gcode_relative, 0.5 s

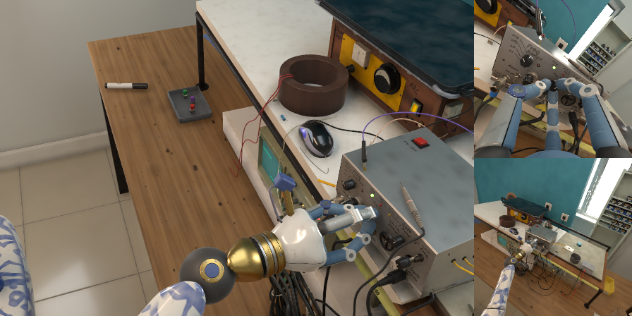R 189 737 72, -9 100 -1, 99 9 8, 9, tips 0 -12 147, 12 8 147, -10 5 146. Camera 614 378 652, -70 26 -66, 34 94 1

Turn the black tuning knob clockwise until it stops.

G91 G1 X0.8 Y-3.8 Z0.6 A0.2 B-0.8 C0.0 S12.5
M100 (thumb) 0.0 -15.5 7.4
M100 (index) 18.6 11.3 11.1
M100 (middle) -18.1 9.8 11.1
